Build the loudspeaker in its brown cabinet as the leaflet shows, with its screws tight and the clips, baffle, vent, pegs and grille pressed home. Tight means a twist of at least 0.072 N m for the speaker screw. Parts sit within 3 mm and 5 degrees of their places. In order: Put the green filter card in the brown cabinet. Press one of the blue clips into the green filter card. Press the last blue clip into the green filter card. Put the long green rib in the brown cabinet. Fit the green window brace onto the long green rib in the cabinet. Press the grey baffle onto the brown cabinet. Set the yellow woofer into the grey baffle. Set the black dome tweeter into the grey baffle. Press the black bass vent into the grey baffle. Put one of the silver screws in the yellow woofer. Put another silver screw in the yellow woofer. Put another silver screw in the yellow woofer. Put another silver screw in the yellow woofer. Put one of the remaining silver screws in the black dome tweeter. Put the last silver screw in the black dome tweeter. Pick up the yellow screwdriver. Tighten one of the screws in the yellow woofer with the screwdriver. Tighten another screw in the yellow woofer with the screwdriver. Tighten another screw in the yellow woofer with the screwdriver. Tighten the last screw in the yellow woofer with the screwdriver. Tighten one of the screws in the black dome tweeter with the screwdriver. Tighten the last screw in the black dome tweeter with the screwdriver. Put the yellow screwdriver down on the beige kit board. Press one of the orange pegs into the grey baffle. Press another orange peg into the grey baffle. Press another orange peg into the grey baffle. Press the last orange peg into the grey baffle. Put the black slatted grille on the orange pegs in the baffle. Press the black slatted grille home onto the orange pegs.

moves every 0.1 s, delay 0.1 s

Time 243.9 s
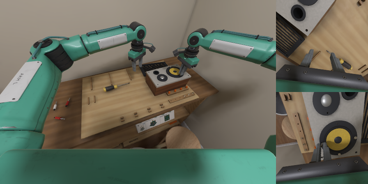C551 R571599373500600500463500593008e634540305 L496595382501600500439501420052e418546334 E500550

hold
R499502499e498499502
R499505498e498500502
R499507498e498501502
R499507499e498504503
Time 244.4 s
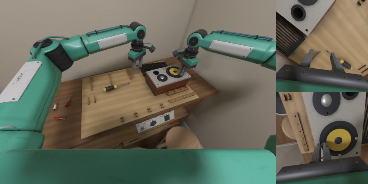C551 R571601373500600500462500593008e634539305 L496595382501600500439501420052e418546334 E500550

R499504499
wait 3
R500500498
R500499498
R500500498
hold
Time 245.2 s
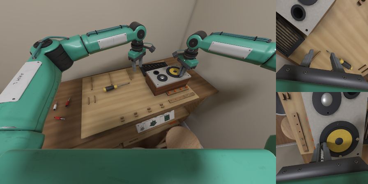C551 R571602373500600500462500593008e635540305 L497595383501600500439500420052e418546334 E500550

R499500500
hold
hold
R498499500500500500500
R498499499
